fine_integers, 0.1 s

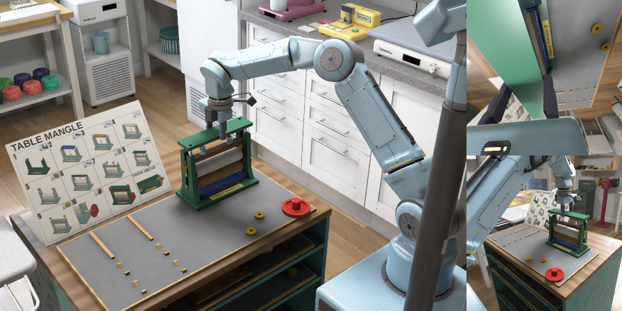R 653 125 211, 0 -1 -100, -100 0 0, 53. Base. Camera -486 949 1005, 68 -51 -52, -61 -79 -2
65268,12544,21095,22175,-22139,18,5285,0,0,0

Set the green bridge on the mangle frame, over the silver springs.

65192,12615,20595,22207,-22165,73,4313,2,-7,-2
